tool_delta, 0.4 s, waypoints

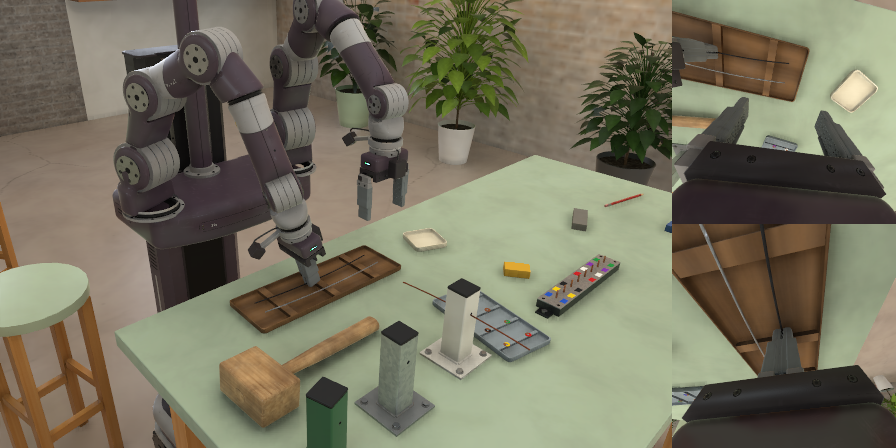R -47 628 1009, 22 96 19, -65 -1 76, 2. L 102 498 1085, 0 100 0, 74 0 67, 94. Base. Camera 1491, 0 45 90, 100 -1 0

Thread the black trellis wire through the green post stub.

R491501467500500500503 L500500500500500500500 B500500500
